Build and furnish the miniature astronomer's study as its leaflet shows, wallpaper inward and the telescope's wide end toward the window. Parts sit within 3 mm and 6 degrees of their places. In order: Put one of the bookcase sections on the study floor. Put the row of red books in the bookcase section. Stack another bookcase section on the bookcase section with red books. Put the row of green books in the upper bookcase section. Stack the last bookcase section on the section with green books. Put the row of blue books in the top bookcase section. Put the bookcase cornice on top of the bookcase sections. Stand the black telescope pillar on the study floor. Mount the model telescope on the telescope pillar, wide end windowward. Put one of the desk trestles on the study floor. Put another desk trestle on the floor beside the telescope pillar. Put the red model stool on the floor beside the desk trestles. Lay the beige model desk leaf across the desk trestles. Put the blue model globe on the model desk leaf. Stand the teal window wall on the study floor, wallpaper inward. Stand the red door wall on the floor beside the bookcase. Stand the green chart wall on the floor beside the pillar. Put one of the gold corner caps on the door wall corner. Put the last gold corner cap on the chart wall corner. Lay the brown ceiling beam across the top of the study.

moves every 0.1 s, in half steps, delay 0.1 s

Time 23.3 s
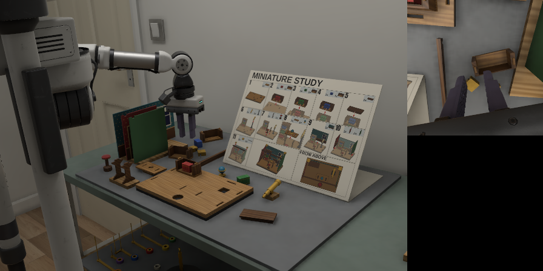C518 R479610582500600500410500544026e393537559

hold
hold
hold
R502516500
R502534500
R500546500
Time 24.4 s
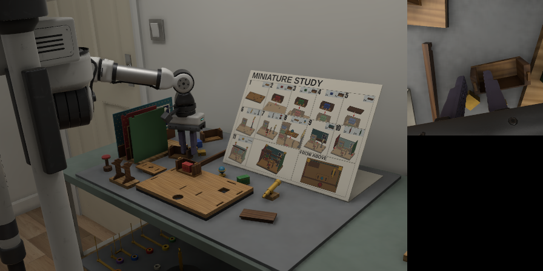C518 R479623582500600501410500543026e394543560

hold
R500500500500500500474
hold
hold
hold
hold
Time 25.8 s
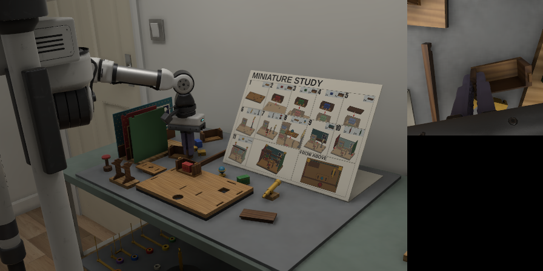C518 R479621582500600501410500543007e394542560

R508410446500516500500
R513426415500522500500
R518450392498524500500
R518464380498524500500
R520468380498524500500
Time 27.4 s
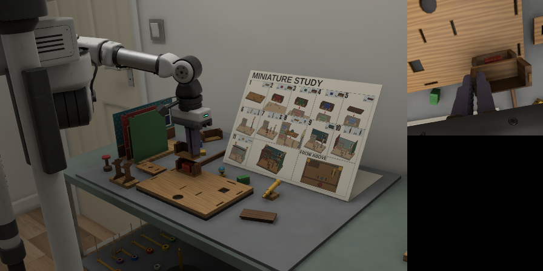C518 R487606539501600501428500569007e400531560

R500508502
R500510500
R500508500
R500508500
R500508500
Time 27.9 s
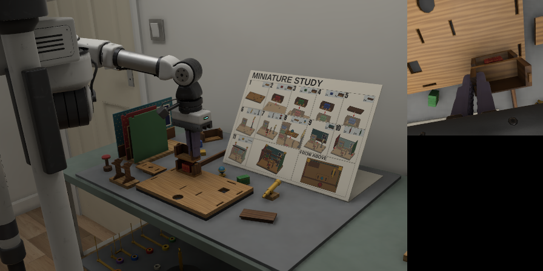C518 R487607539501600501428500569007e400532560

R500510500
R500510500
R500510500
R500510500
R500512500
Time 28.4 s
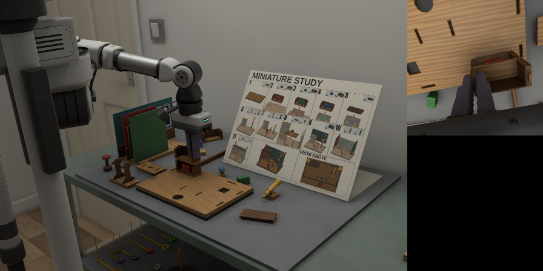C518 R487609539501600501428500569007e401532561

R500502500
hold
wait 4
R500500500
R500498500
R500496500
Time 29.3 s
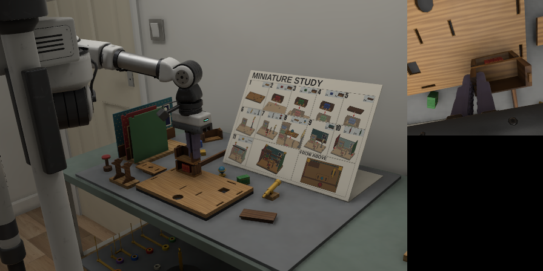C518 R487609539501600501428500569007e401532561

hold
hold
R500498500
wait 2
R500500498
R500502498
R500506498
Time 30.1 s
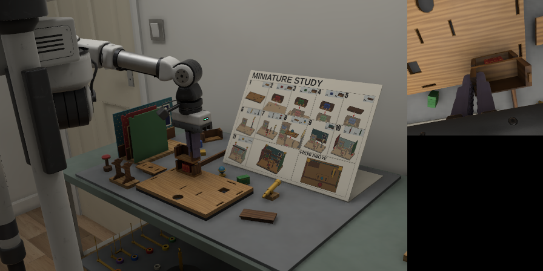C518 R487608539501600501428500569007e400532561

R500508500
R500510500
R500510500
hold
hold
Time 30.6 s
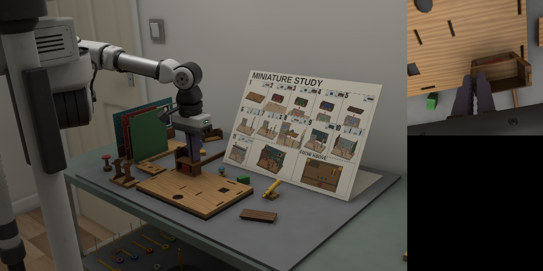C518 R487610539501600501428500569007e401533561

R500502500500500500513
hold
hold
hold
hold
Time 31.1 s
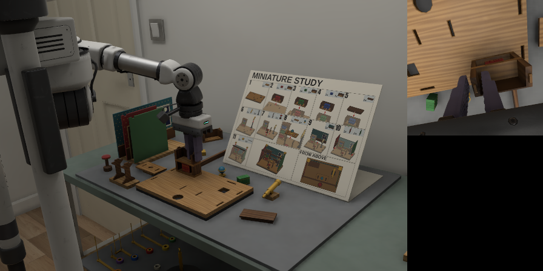C518 R487610539501600501428500569020e401533561

hold
R500478500
R504456499500502502500
R521454495501508504500
R545468489501516506514
R572488481502524500500
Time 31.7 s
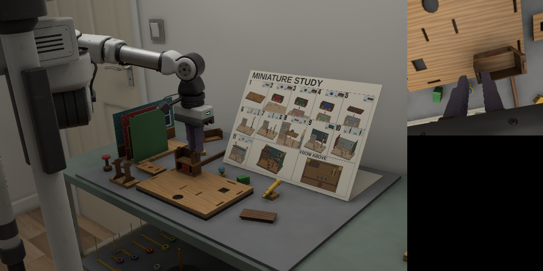C518 R488604538500600501429499570020e403529561

R587502475503528493500
R589520472501530494500
R587532476500532498500
R578542482498530500500
R567546486498528502500
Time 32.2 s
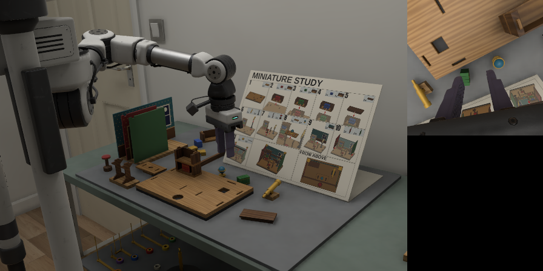C518 R511607532501600502451499587034e425532564

R545546491498520502500
R527538494500510500500
R512524498500504500500
R504510499
hold
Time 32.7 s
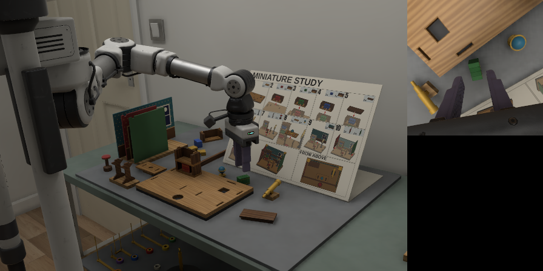C518 R519616531500600501462499592034e438538564

hold
hold
R500518500500498498500
R500536500
R500548500
R500544500
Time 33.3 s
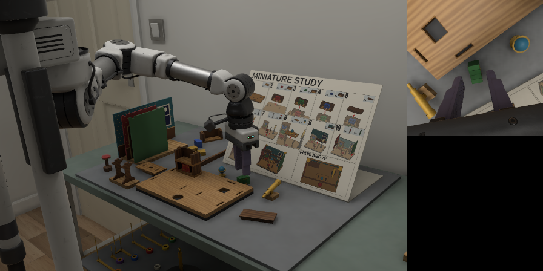C518 R519619531501600501461500592034e438541564

R500536500
R498524500
hold
R500504500
hold
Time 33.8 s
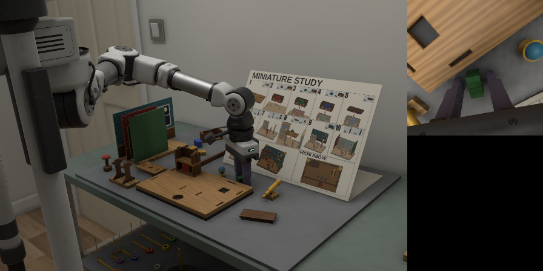C518 R519627531501600501461500592034e439545564

R500500500500500500466
hold
hold
hold
hold
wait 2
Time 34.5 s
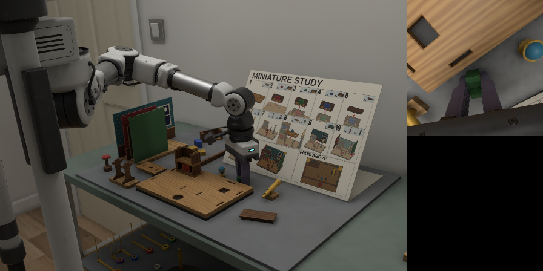C518 R519627531501600501461500592017e439545564

hold
R504486499500502500500
R508474501500504500500
R519472503500512502500
R525484506500516502500
R523502505500514502500
R513514504500508502500
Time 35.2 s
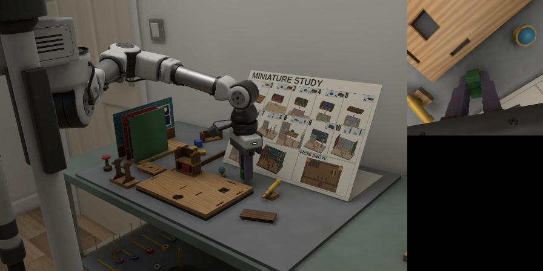C518 R522623531500600501468499595017e442542564

R506514501500504500500
R502508500
hold
hold
hold
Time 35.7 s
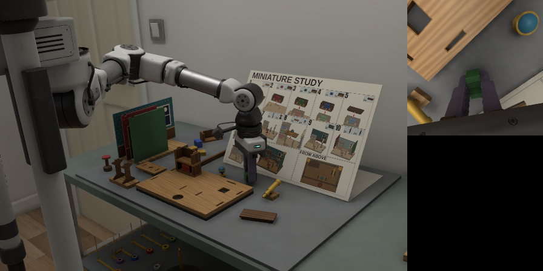C518 R524625532499600501471499596017e444544563

R500502500
R500504500
R500508500
R500508500
R500508500
R500508500
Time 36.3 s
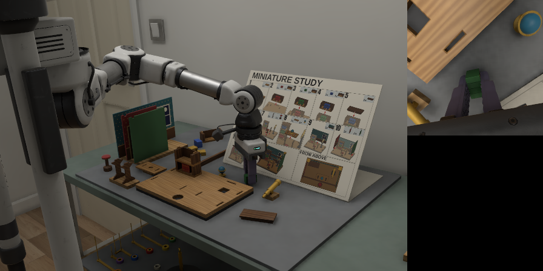C518 R524626532499600501471499596017e444544563

R500506500
hold
R500500500
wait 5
R500500500500500500517
hold
hold
hold
hold
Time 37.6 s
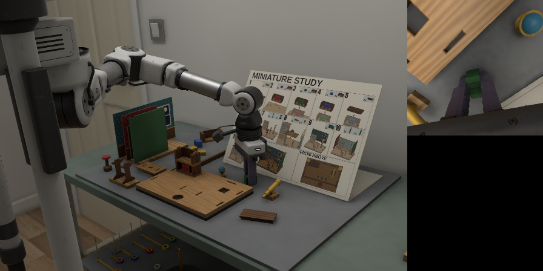C518 R524627532499600501471499596017e444545563

hold
hold
hold
R500468500
R500440500500494500500
R500440500500468500500
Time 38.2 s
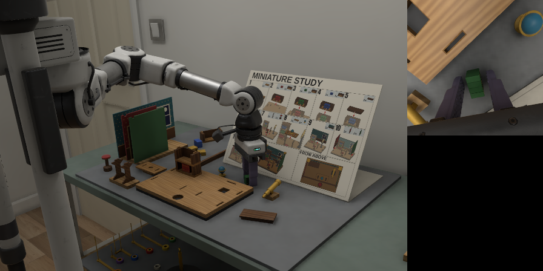C518 R524627532499600501471499596034e444544563

R498466500500438500516
R500484500500420500500
R500490500500416500500
R502490498500416500500
R500490500500416500500
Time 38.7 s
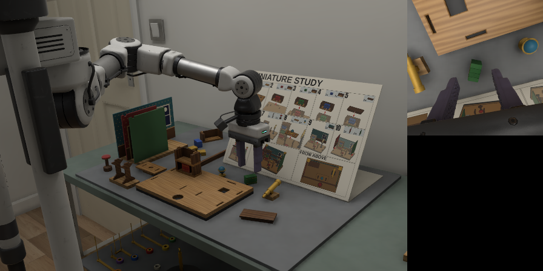C518 R524616532500600501428499570050e442538563

R502490500500416500500
R500490502500416500500
R500490500500418500500
R500492500500422500500
R500506500502440500500
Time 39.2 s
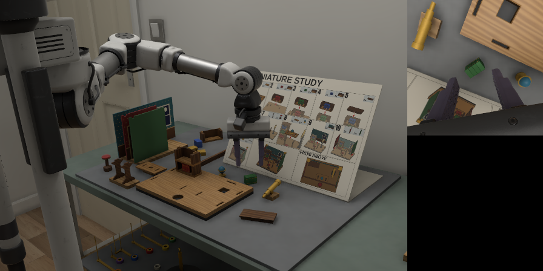C518 R524614532500600501401500510050e442535563

R500520500502460500500
R500520500500480500500
R500512500
hold
hold
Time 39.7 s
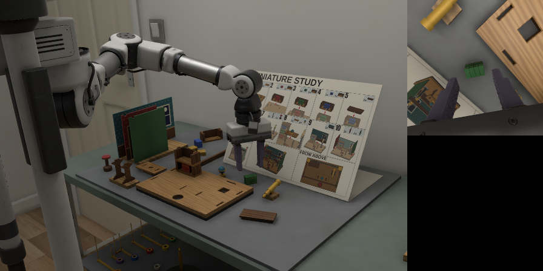C518 R524616532500600501404500471050e443536563

hold
R502514500
R502528500
R502538500
R500536500e504524501
R500528500e502524502
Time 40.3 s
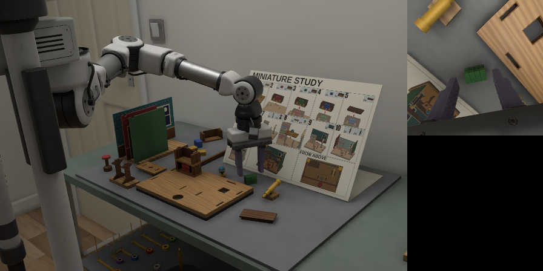C518 R525621532500600501404500471050e444538563

R500520500e498516502
hold
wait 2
R500500500500500500460
R500500500500500500460
R500500500500500500460
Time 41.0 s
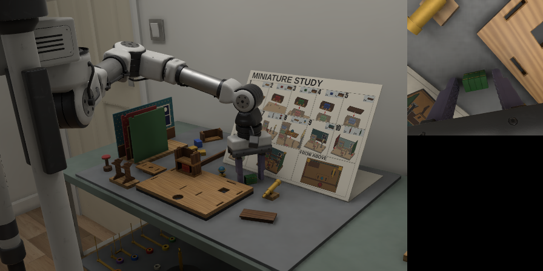C518 R525625532500600501404500471050e444542563

hold
R500500500500500500464
hold
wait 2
R500472500
R498440500500496500500
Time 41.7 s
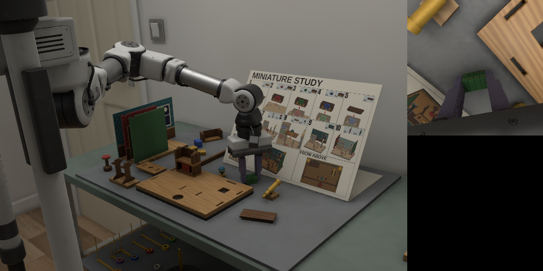C518 R525626532500600501404500471031e444542563

R494408501500482500500
R486398504500464500500
R477410508500444500500
R465432511500430500500
R455456513498422500500
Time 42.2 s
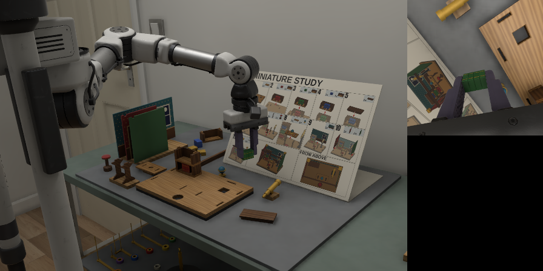C518 R522605532500600501413501450031e439530563

R448470516498422500500
R444478517500422500500
R444478517500422502500
R444480517500420502500e440474491
R444480519498420500500e435500496
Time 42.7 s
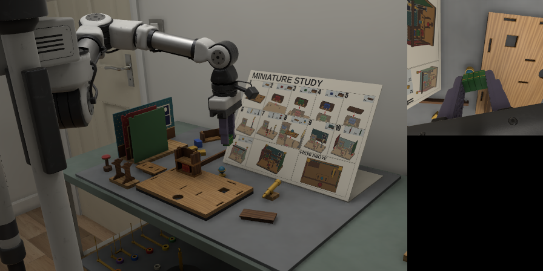C518 R509597536500600501465501406031e424521561

R444478519500422500500e433504496
R444478519500422500500e434496490
R444478517500422500500e436506490
R442480517500422500500e431506486
R431488523500426500500e424496477
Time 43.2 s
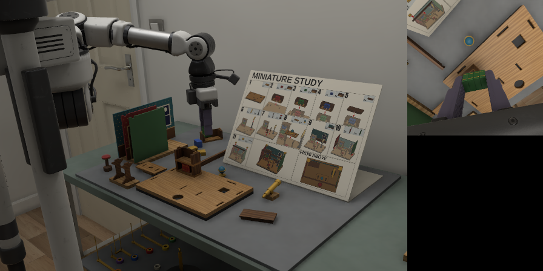C518 R495591541501600501533501406031e407520559

R425504524500432502500
R446546516498456500500
R475588508500480500500
R496596503
R500576500
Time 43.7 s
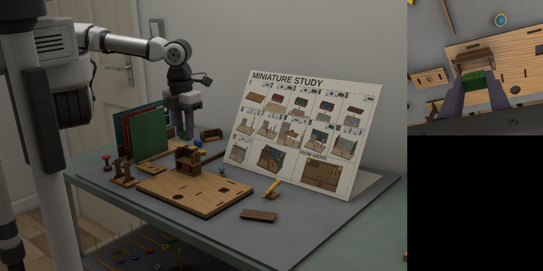C518 R481598545500600500573500431031e393523555

R500542500500500500500
R500516500
hold
R500500500
hold
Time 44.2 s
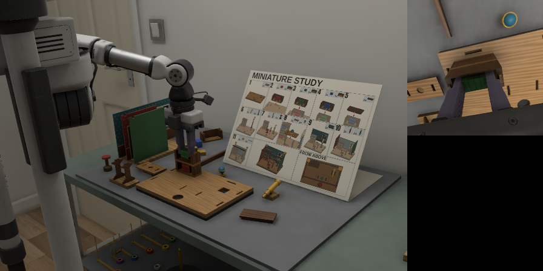C518 R481609545500600501573500431031e394527557

hold
R500502500
R500506500
R500508500
R500508500
R500508500
R500508500
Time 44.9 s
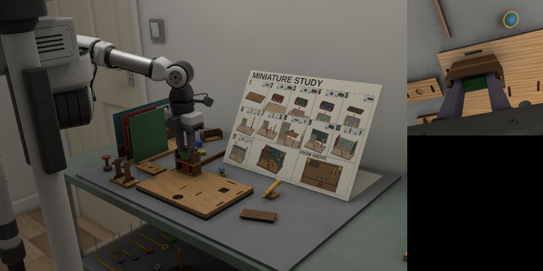C518 R481610545500600501573500431031e395528558

R500506500
hold
hold
R500502500500500500510
R500502500500500500506
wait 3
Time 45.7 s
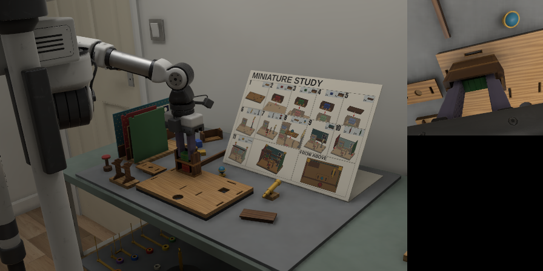C518 R481611545500600501573500431036e395528558

hold
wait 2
R500468500
R500434500500500500540
R500400500500500500540
R499388506500500500540
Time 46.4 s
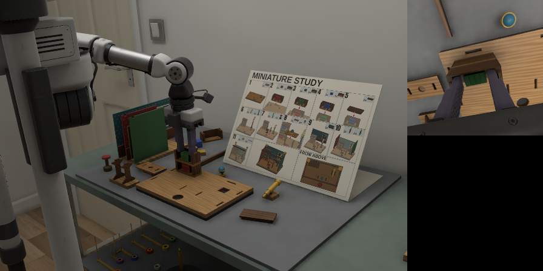C518 R481607545500600501573500431037e394525557

R505400534500494500540e491464483
R514428567498488500540e503484495
R523470598498474500540e519500507
R526502617500460500532
R527520623500450502500
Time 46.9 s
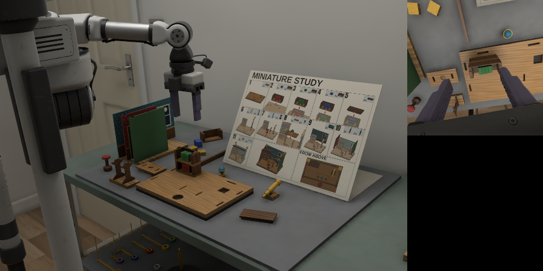C518 R482585554501600500577500436070e393518554

R527522625500444502500
R527524625502440500500
R527524625502440500500
R527524625502440500500
R527526625502440500500
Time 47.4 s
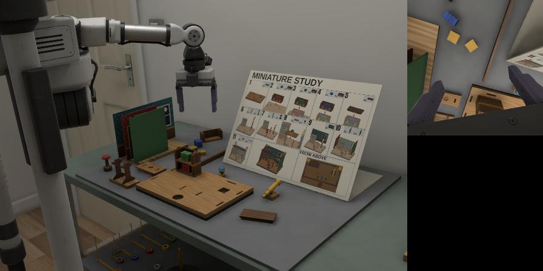C518 R490589588500600500598500482094e405521559

R527528625502440500500
R525534622502444500500
R522556604502456502500
R516578580502468502500
R511584547502482500500
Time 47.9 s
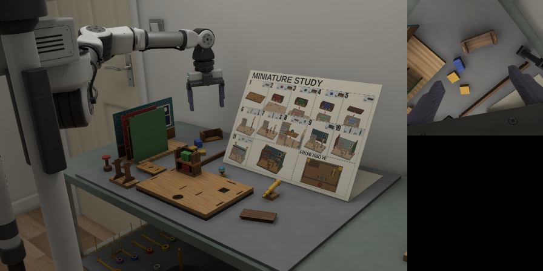C518 R495597618500600500596501530094e424531564

R505574521504492499500
R501546506
R500520502
R500504500500500500500
hold
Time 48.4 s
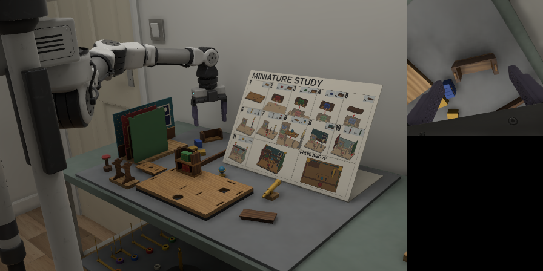C518 R497612624499600501593500537094e430540565

hold
R500520500
R500538500
R500552500
R500548500
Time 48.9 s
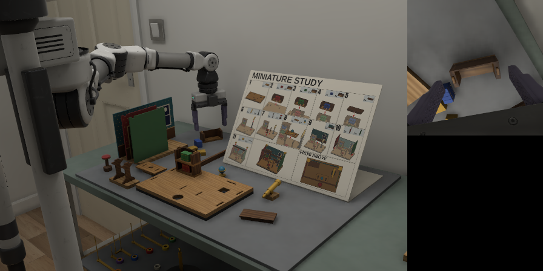C518 R497616624499600501593500537094e431542565

R500538498
R500524500
R500514500
hold
hold
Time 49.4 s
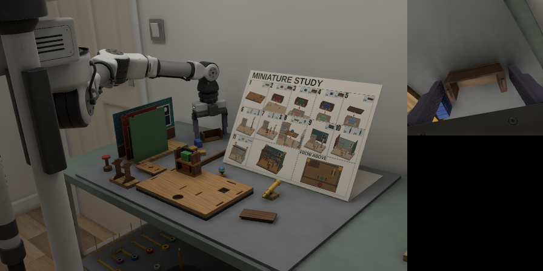C518 R497624624499600501593500537094e431546565

R500498500500498500460
R500498500500498500460
R500500500500500500460
R500500500
hold
R500500500500500500460
